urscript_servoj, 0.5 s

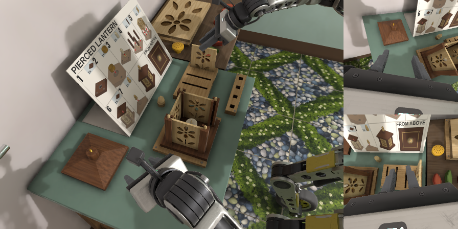R joints 82 58 -80 102 -118 58 37, 583 -254 184, 66 14 -74, 21 -98 0, 26. L joints 48 38 -19 91 -121 81 -9, 602 258 209, 62 -37 -70, -51 -86 0, 58. Torso joints 368. Base. Camera 451 463 746, 20 -56 -80, -95 -31 -2
servoj([1.4256, 1.0163, -1.3910, 1.7752, -2.0519, 1.0198, 0.6445]) # right
rq_move(194) # right
servoj([0.8439, 0.6602, -0.3301, 1.5901, -2.1115, 1.4081, -0.1631]) # left
rq_move(121) # left
set_torso([0.368])
set_base([0.000, 0.000, 0.0000])

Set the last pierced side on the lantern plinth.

servoj([1.3962, 1.0544, -1.4482, 1.7748, -2.2230, 1.0565, 0.9158]) # right
servoj([0.8452, 0.6602, -0.3304, 1.5901, -2.1115, 1.4093, -0.1624]) # left
set_base([0.000, 0.000, -0.0003])
